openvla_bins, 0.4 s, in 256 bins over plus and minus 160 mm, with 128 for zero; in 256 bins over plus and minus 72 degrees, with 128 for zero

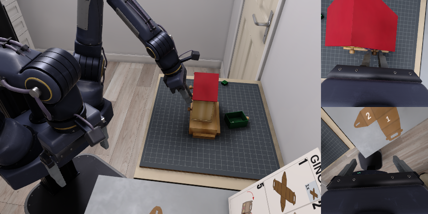R -167 117 539, 1 74 67, -61 53 -59, 110. L 101 -34 891, 47 70 54, -13 66 -74, 21. Base. Camera 700, -1 -75 -66

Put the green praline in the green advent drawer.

128 128 128 128 128 128 255 122 127 128 128 127 128 53 128 128 128
